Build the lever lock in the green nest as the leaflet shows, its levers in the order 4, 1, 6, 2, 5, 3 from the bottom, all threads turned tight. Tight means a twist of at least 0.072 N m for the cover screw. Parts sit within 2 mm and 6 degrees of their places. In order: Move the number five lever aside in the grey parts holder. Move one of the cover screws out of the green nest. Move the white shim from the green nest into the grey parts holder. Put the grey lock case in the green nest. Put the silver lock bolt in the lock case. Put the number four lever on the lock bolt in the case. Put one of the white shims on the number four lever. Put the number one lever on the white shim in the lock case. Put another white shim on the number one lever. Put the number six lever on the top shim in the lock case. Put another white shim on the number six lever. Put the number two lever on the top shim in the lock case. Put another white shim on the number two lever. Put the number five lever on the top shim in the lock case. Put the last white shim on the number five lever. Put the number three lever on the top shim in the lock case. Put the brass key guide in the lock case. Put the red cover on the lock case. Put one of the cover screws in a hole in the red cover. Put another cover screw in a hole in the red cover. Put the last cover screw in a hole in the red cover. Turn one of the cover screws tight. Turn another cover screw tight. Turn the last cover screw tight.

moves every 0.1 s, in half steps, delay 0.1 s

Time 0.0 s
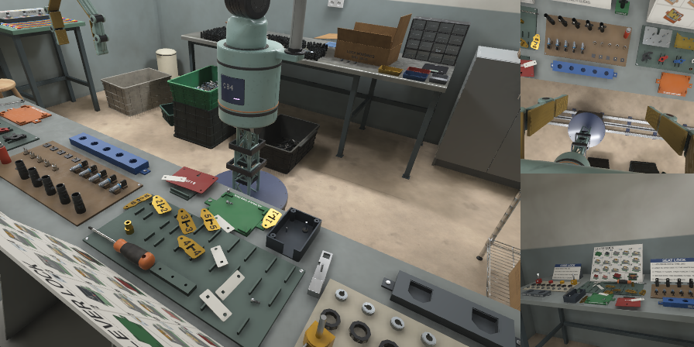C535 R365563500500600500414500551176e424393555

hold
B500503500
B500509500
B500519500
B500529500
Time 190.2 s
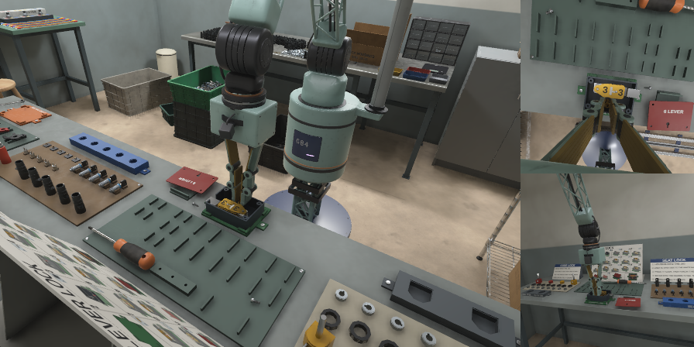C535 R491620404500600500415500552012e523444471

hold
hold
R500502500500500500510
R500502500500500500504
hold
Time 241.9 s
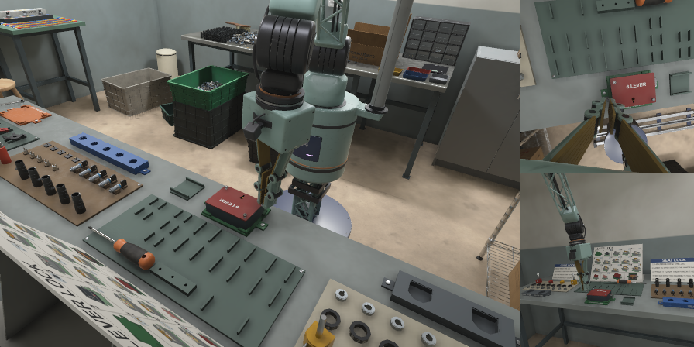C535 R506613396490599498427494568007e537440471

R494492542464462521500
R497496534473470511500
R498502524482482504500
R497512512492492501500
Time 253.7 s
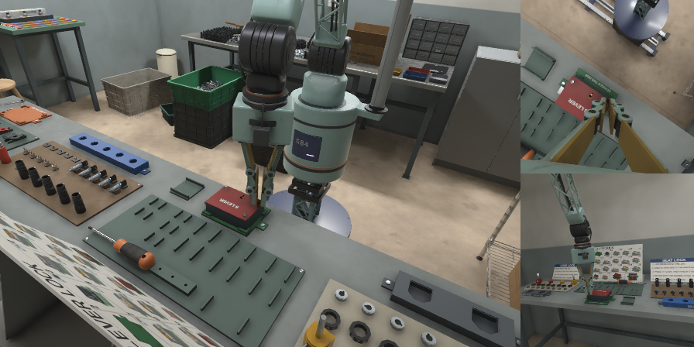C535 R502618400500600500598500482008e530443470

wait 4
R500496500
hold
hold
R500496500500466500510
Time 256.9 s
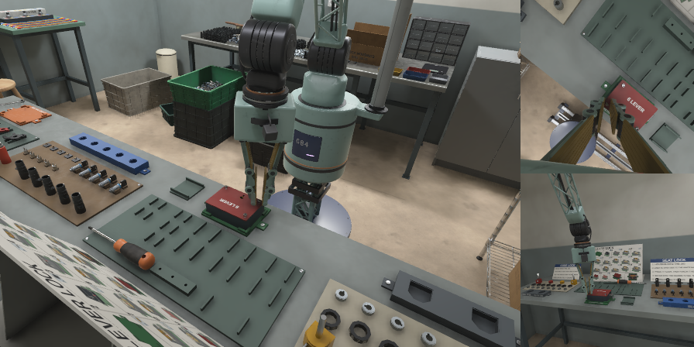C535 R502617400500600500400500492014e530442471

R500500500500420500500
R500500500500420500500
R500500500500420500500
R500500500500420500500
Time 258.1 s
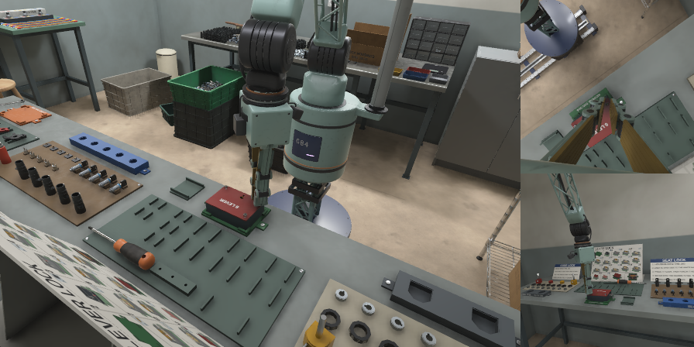C535 R502617400500600500533500406014e530442471

R500502500500420500500
R500502500500424500486
R500502500500474500500
R500500500500538500500
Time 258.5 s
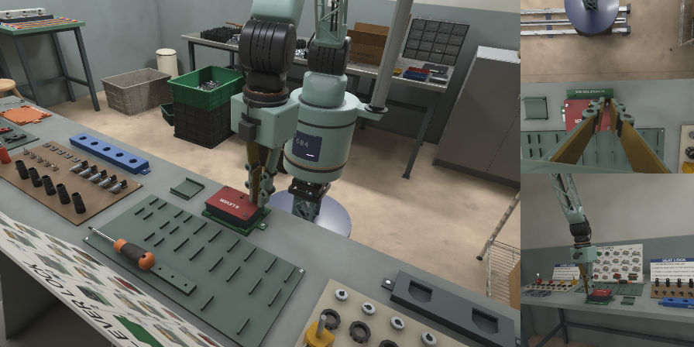C535 R502617400500600500580500440014e530442470

R500500500500574500500
R500500500500582500500
R500498500500582500500
R500498500500580500500
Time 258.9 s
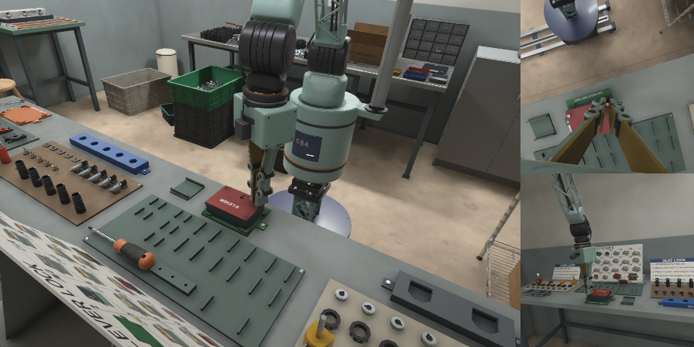C535 R502617400500600500542500409008e530443470

R500498500500580500500
R500498500500580500500
R500498500500580500500
R500498500500580500500
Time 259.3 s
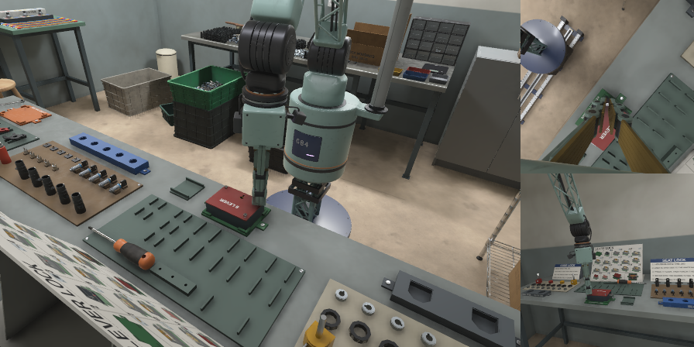C535 R502617400500600500490500400007e530443470

R500498500500580500500
R500498500500580500500
R500498500500580500500
R500498498500580500500
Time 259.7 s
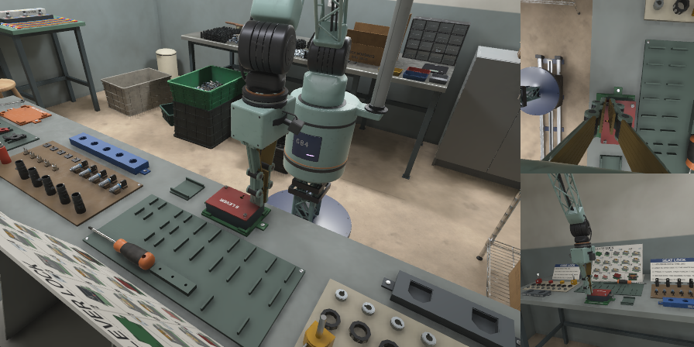C535 R502617400500600500430500429007e530443470

R500498498500580500500
R500498498500580502500
R500498500500580502500
R500498500498580500500
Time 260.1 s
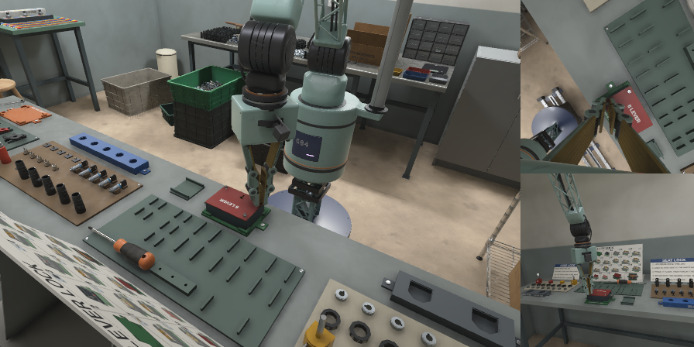C535 R502617400500600500402500481007e530442470

R500498500498580498500
R500498498500580500500
R500498498502580500500
R500498500500580500500
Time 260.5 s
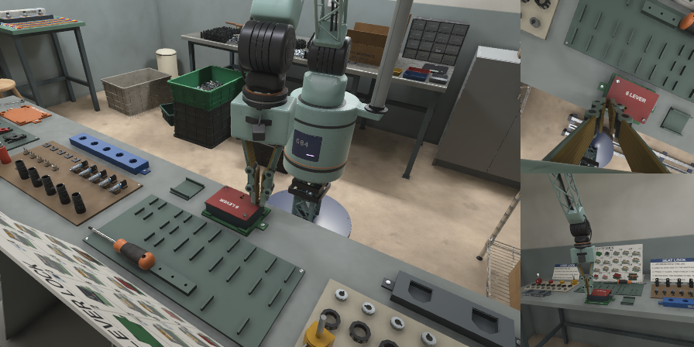C535 R502617400500600500409500541007e530443470

R500498500498580500500
R500498500500580500500
R498498500500580500500
R498498500500580500500
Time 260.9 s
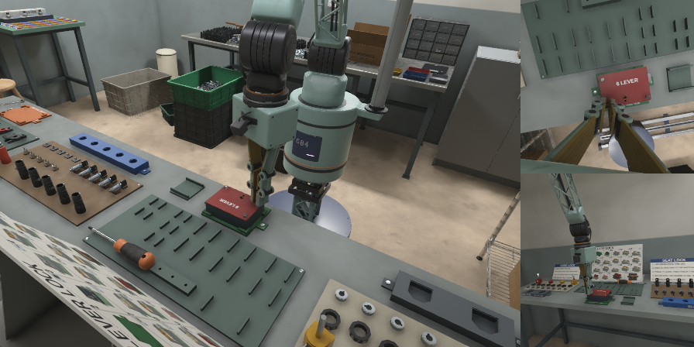C535 R502617400500600500448500586007e530442470

R500498500500580500500
R500498500500580500500
R500498500500578500500
R500498500500580500500
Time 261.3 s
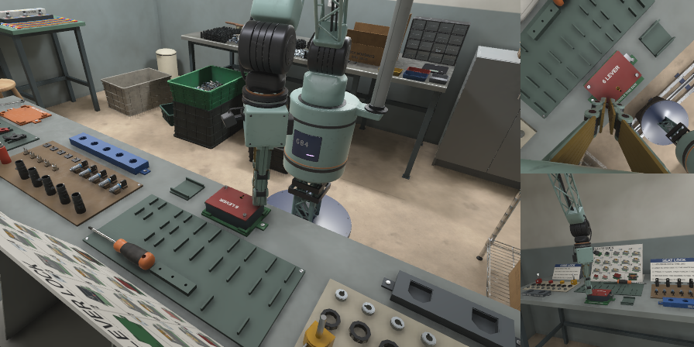C535 R502617400500600500506500600007e530442470

R500498500500580500500
R500498500500580500500
R500498500500580500500
R500498500500580500500
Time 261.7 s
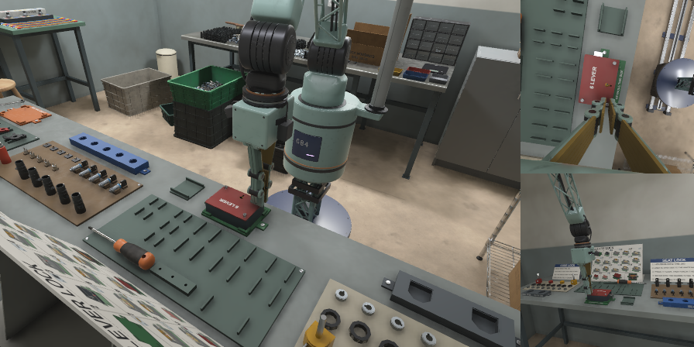C535 R502618400500600500562500579007e530442470

R500498500500580500500
R500498500500580500500
R500498500500580500500
R500498500500580500500
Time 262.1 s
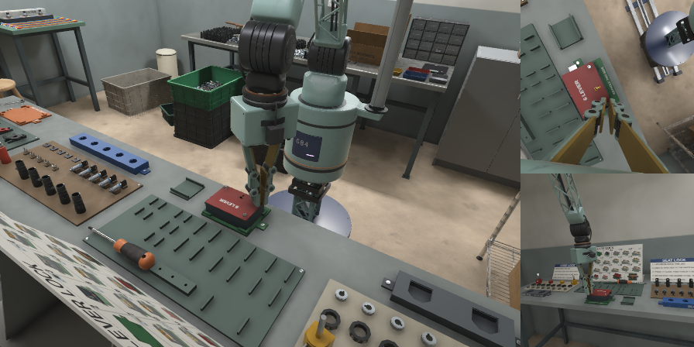C535 R502618400500600500596500529007e530442470

R500498500500580500500
R500498500500560500500
R500498500500526500500
hold
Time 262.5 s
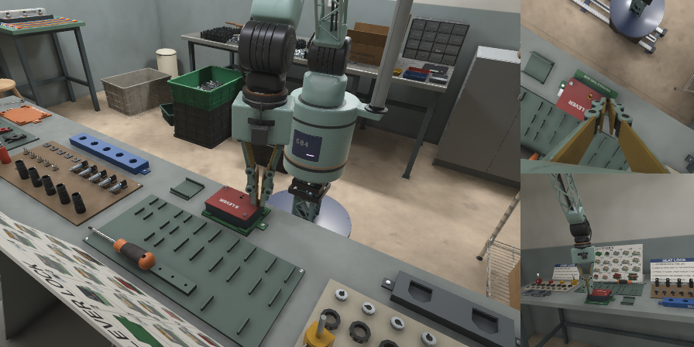C535 R502618400500600500598500481007e530442470

R500498500500500500500
hold
R502498500500500500510
R502498500500478500507
R500498500500446500500
R500498500500426500500
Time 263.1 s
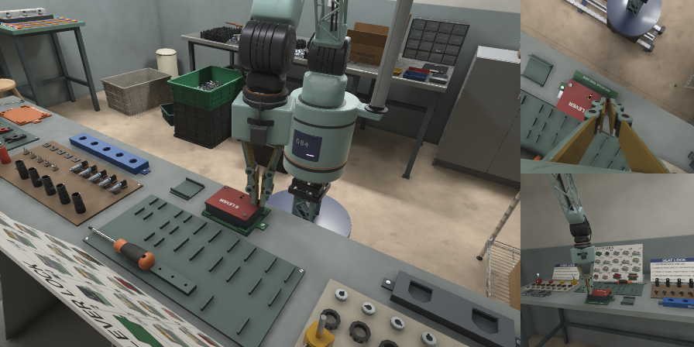C535 R502618400500600500599500486008e530442470

R500500500500420500500
R500500500500420500500
R500500500500420500500
R500502500500420500500
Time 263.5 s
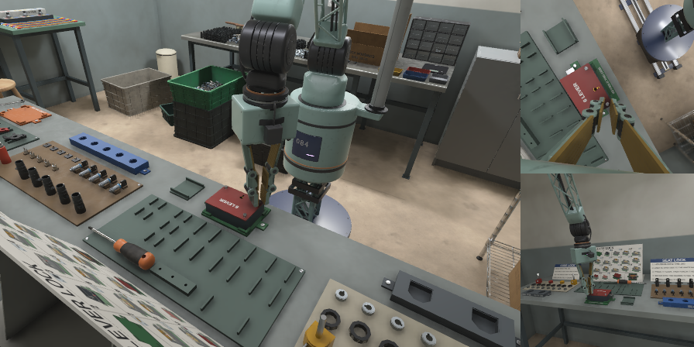C535 R502617400500600500587500549015e530442471

R500500500500420500500
R500500500500420500500
R500500500500420500500
R500500500500420500500
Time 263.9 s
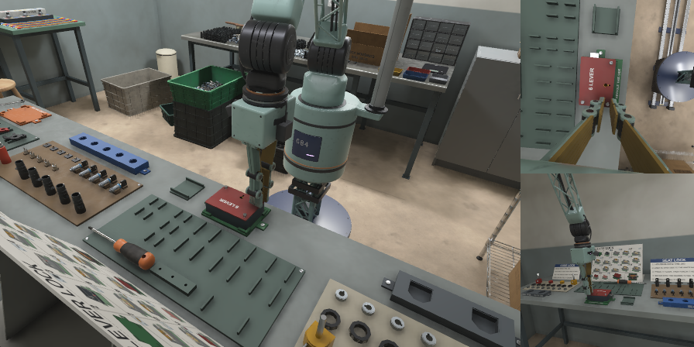C535 R502617400500600500543500590015e530442471

R500500502500420500500
R500500500500420500500
R500500500500420500500
R500500500500420500500
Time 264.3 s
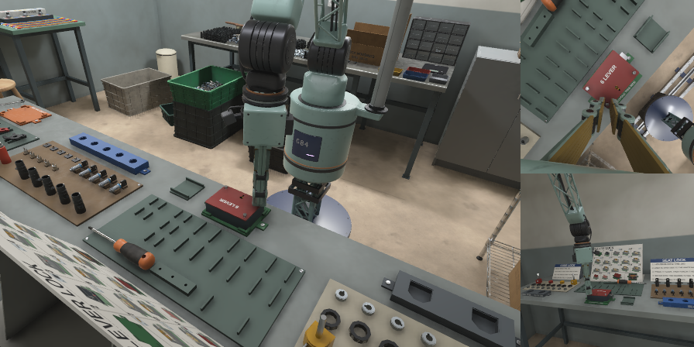C535 R502617400500600500484500599015e530442471

R500500500500420500500
R500500500500420500500
R500500500500420500500
R500500500500420502500
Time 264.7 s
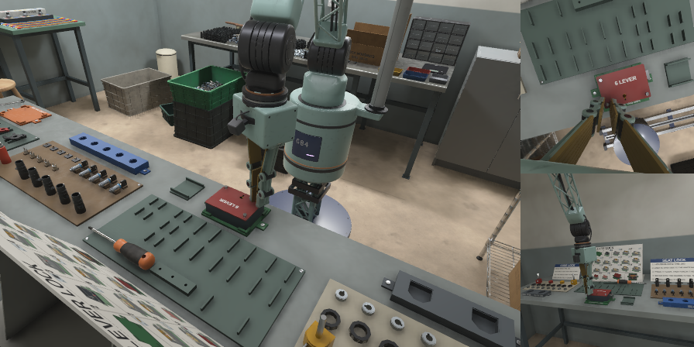C535 R502617400500600500431500572015e530442471

R500500500500420502500
R500500500500420500500
R500500500500420500500
R500500500500420500500
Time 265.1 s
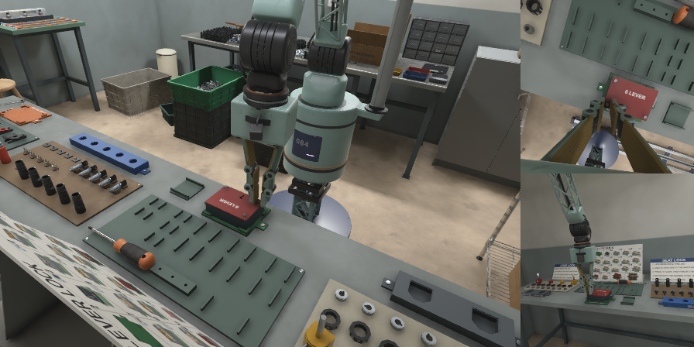C535 R502617400500600500404500527015e530442471

R500500500500420500500
R498500500500420500500
R500500500500420500500
R500500500500420500500
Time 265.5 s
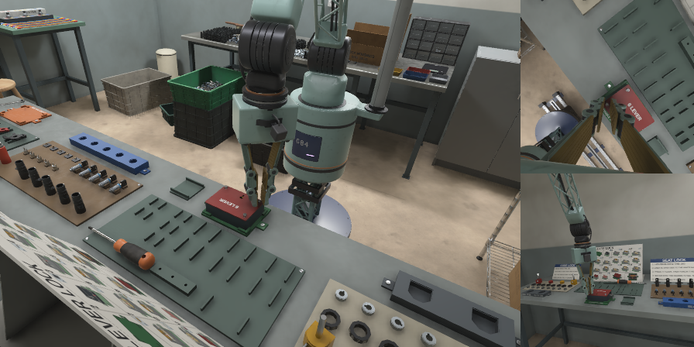C535 R502617400500600500408500460015e530442471

R500500500500420500500
R500500500500420500500
R500500500500420500500
R500500500500422500500
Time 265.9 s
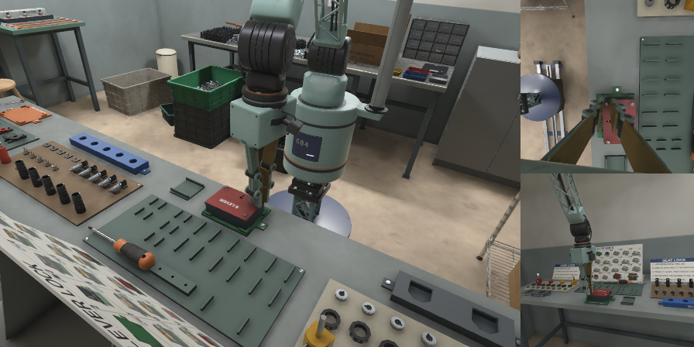C535 R502617400500600500441500419015e530442471

R500500500500422500500
R500500500500420500500
R500500500500420500500
R500500500500420500500
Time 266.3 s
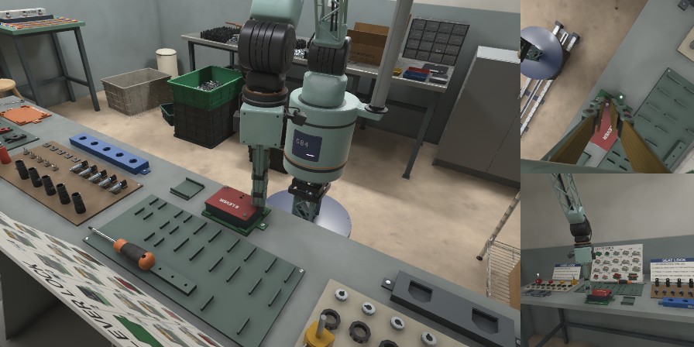C535 R502617400500600500504500400015e530443470

R500500500500420500500
R500502500500420500500
R500502500500420500500
R500502500498420500500
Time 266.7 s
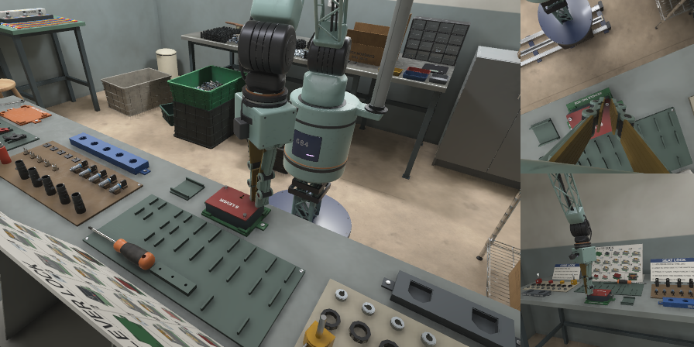C535 R502617400500600500560500420015e530443470

R500502500500450500485
R500500502500514500500
R500502500500562500500
R500500500500580500500
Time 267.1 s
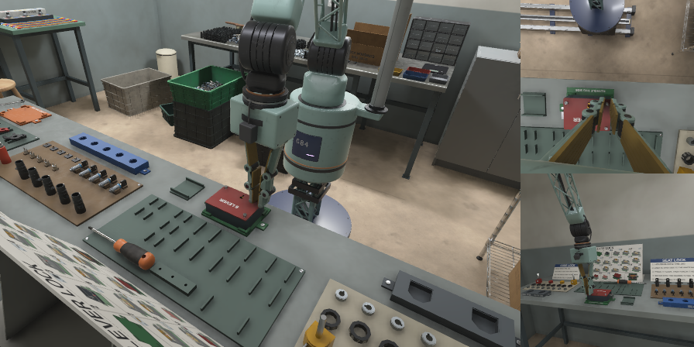C535 R502618400500600500572500430010e530443470

R500500500500582500500
R500500500500580500500
R500500500500580500500
R500500500500580500500
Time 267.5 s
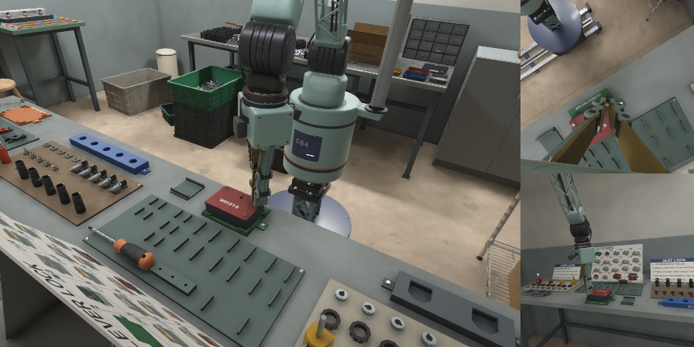C535 R502618400500600500519500402007e530443470

R500500500500580500500
R500500500500580500500
R500500500500580500500
R500498500500580500500
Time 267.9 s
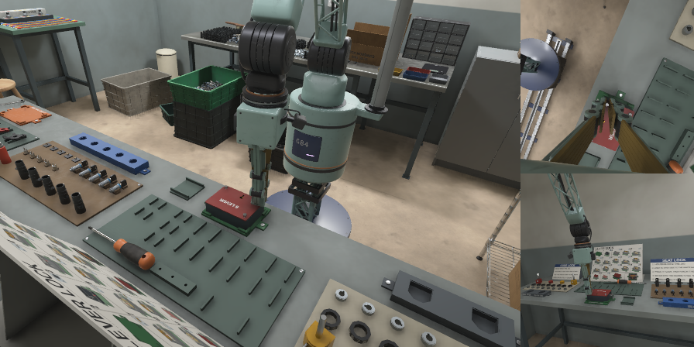C535 R502618400500600500466500406007e530443470

R500498500500580500500
R500498500500580500500
R500498500500580500500
R500498500500580500500
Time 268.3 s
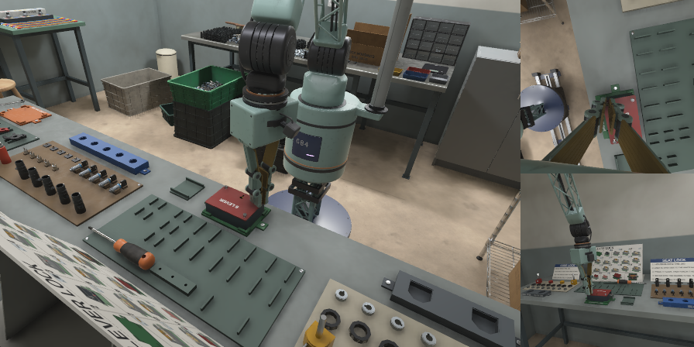C535 R502618400500600500418500442007e530443470

R500498500500580500500
R500498498500578500500
R500498498500578500500
R500498500500580500500
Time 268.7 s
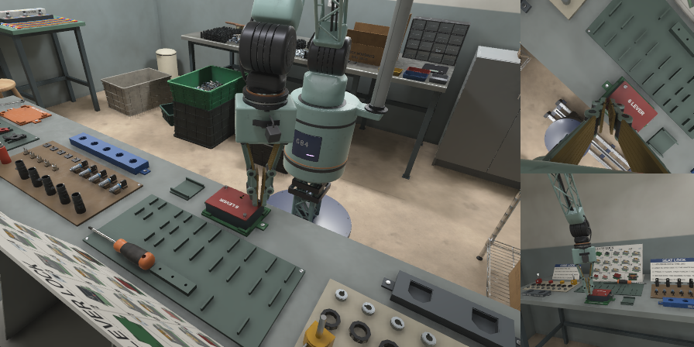C535 R502618400500600500400500506007e530443470

R500498500500580500500
R500498500500580500500
R500498500500580500500
R500498500500580500500
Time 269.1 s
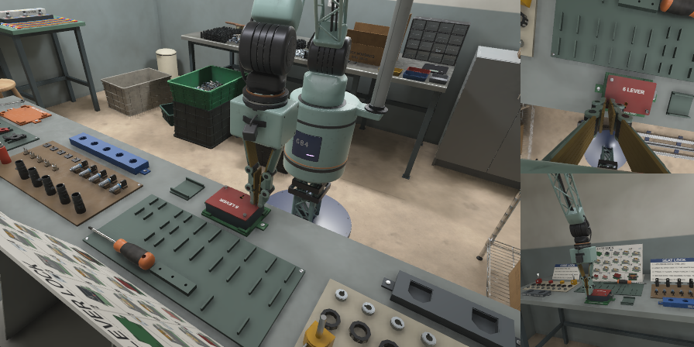C535 R502618400500600500417500555007e530443470

R500498500500580500500
R500498500498580500500
R500498500498580500500
R500498500500580500500
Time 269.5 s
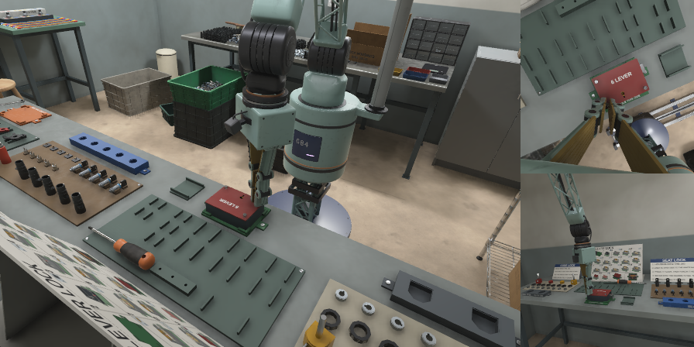C535 R502618400500600500471500596007e530442470

R500498500502580500500
R500498500500580500500
R500498500500580500500
R500498500500580500500
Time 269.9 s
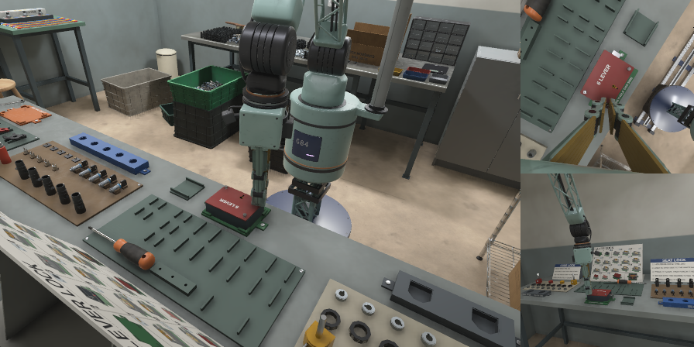C535 R502618400500600500523500597007e530443470

R500498500500580500500
R500498500498580500500
R500498500500580500500
R500498500500580500500
